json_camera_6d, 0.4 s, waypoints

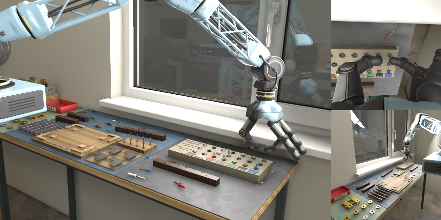R 328 134 1169, 0 97 23, 80 13 -58, 15, tips 0 -21 158, 30 125 156, 0 18 160, -30 125 157. Camera 509, 2 -96 -27
{"arm": {"position": [0.328, 0.134, 1.169], "rotation": [0.594, -0.182, 0.784, 0.805, 0.133, -0.579], "gripper": 0.015, "thumb": [0.000, -0.021, 0.158], "index": [0.030, 0.125, 0.156], "middle": [0.000, 0.018, 0.160], "ring": [-0.030, 0.125, 0.157]}}

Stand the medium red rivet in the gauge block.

{"arm": {"position": [0.330, 0.147, 1.185], "rotation": [0.791, -0.203, 0.577, 0.611, 0.197, -0.767], "gripper": 0.015, "thumb": [0.000, -0.021, 0.158], "index": [0.030, 0.125, 0.157], "middle": [0.000, 0.018, 0.160], "ring": [-0.030, 0.124, 0.157]}}
